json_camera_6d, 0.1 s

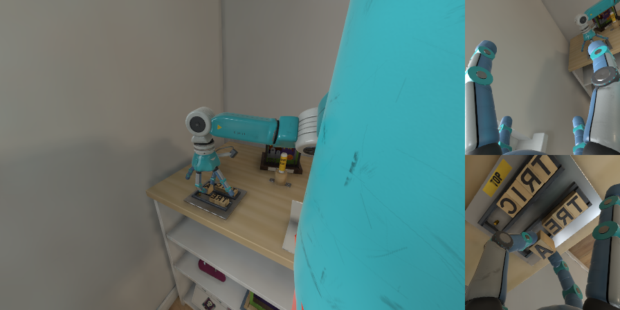R -79 102 522, 1 90 43, -49 38 -78, 23, tips 0 -18 123, 88 0 116, 0 18 123, -88 0 114. L -436 41 -168, 17 -35 92, 98 -3 -20, 126, tips 0 73 123, 73 0 123, 0 -73 123, -73 0 123. Base. Head -59 25. Camera 376, 0 -91 -42
{"right": {"position": [-0.079, 0.102, 0.522], "rotation": [0.870, 0.203, -0.450, -0.493, 0.383, -0.781], "gripper": 0.023, "thumb": [0.000, -0.018, 0.123], "index": [0.088, 0.000, 0.116], "middle": [0.000, 0.018, 0.123], "ring": [-0.088, 0.000, 0.114]}, "left": {"position": [-0.436, 0.041, -0.168], "rotation": [-0.100, -0.935, -0.340, 0.980, -0.034, -0.195], "gripper": 0.126, "thumb": [0.000, 0.073, 0.123], "index": [0.073, 0.000, 0.123], "middle": [0.000, -0.073, 0.123], "ring": [-0.073, 0.000, 0.123]}, "base": [0.000, 0.000, 0.000], "head": [-1.030, 0.437]}

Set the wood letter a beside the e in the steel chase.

{"right": {"position": [-0.079, 0.105, 0.524], "rotation": [0.874, 0.205, -0.440, -0.486, 0.364, -0.795], "gripper": 0.008, "thumb": [0.000, -0.015, 0.122], "index": [0.091, 0.000, 0.113], "middle": [0.000, 0.014, 0.122], "ring": [-0.088, 0.000, 0.114]}, "left": {"position": [-0.436, 0.041, -0.168], "rotation": [-0.100, -0.935, -0.340, 0.980, -0.034, -0.195], "gripper": 0.126, "thumb": [0.000, 0.073, 0.123], "index": [0.073, 0.000, 0.123], "middle": [0.000, -0.073, 0.123], "ring": [-0.073, 0.000, 0.123]}, "base": [0.000, 0.000, 0.000], "head": [-1.030, 0.437]}
